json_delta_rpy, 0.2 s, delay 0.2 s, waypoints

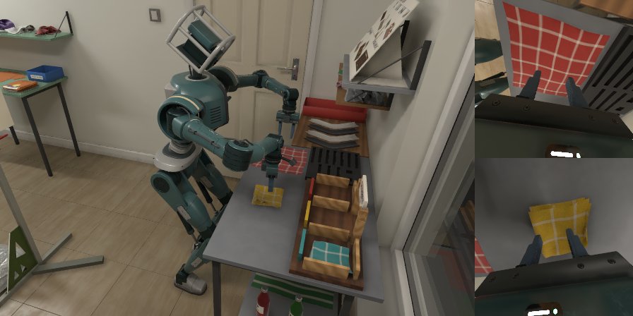R 393 -102 813, 1 -3 -100, 16 -99 3, 48. L 386 260 875, -1 -16 -99, 100 0 -1, 50. Base. Camera 570 -1210 1629, -24 82 -52, 96 30 2

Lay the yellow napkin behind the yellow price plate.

{"right": {"position": {"x": -5.0, "y": 22.8, "z": -11.8}, "rotation": {"roll": 0.0, "pitch": 0.0, "yaw": -1.0}}, "left": {"position": {"x": 0.4, "y": -0.4, "z": 0.0}}, "base": {"forward": 0.0, "left": 0.2, "turn_left": 0.0}}
